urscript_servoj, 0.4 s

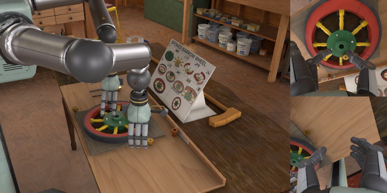R joints 112 69 -127 122 -72 -2 -100, 408 -364 927, 0 0 -100, -49 -87 0, 64, tips 0 -42 145, 23 40 146, 0 40 146, -23 40 147. L joints 98 0 -115 103 -64 2 73, 406 -50 891, 0 0 -100, 48 88 0, 37, tips 0 29 144, 23 -103 129, 0 -26 146, -23 -99 132. Torso joints 774. Base. Camera 84 -1168 1587, 34 80 -49, 92 -40 0
servoj([1.9552, 1.2061, -2.2161, 2.1357, -1.2565, -0.0416, -1.7500]) # right
rq_move(125) # right
set_thumb([0.000, -0.042, 0.145]) # right
set_index([0.023, 0.040, 0.146]) # right
set_middle([0.000, 0.040, 0.146]) # right
set_ring([-0.023, 0.040, 0.147]) # right
servoj([1.7078, 0.0024, -2.0022, 1.7985, -1.1192, 0.0383, 1.2795]) # left
rq_move(180) # left
set_thumb([0.000, 0.029, 0.144]) # left
set_index([0.023, -0.103, 0.129]) # left
set_middle([0.000, -0.026, 0.146]) # left
set_ring([-0.023, -0.099, 0.132]) # left
set_torso([0.774])
set_base([0.000, 0.000, 0.0000])

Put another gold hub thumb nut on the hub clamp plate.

servoj([1.9557, 1.2055, -2.2156, 2.1383, -1.2576, -0.0418, -1.7469]) # right
set_thumb([0.000, -0.043, 0.145]) # right
set_index([0.023, 0.039, 0.146]) # right
set_middle([0.000, 0.039, 0.146]) # right
servoj([1.7131, 0.0895, -2.0210, 1.8344, -1.1114, 0.0279, 1.2405]) # left
rq_move(179) # left
set_index([0.023, -0.102, 0.129]) # left
set_ring([-0.023, -0.103, 0.129]) # left
set_base([0.000, 0.000, 0.0003])
